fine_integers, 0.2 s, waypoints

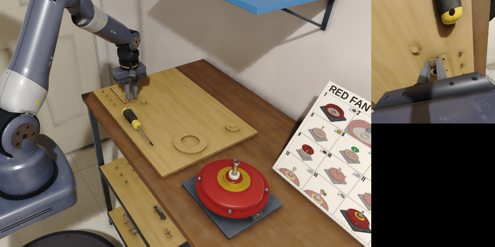R 489 212 32, -1 0 -100, -100 4 1, 17. Base. Camera 52 -738 715, 46 63 -62, 82 -57 3
48936,21208,3156,21750,-22612,-128,1712,0,0,0

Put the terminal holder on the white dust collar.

49043,20861,4567,21750,-22615,-127,1361,0,-16,0
